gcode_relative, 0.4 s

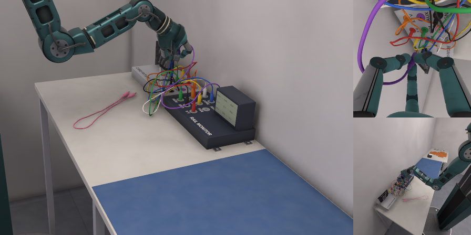R 564 -176 179, 64 20 -74, -31 95 -1, 7, tips 0 -12 151, 10 6 151, -10 6 151. Base. Camera -589 -1072 677, 71 54 -45, 63 -77 6

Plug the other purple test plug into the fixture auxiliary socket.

G91 G1 X33.3 Y-2.4 Z-56.1 A-16.0 B14.1 C12.6 S0.0
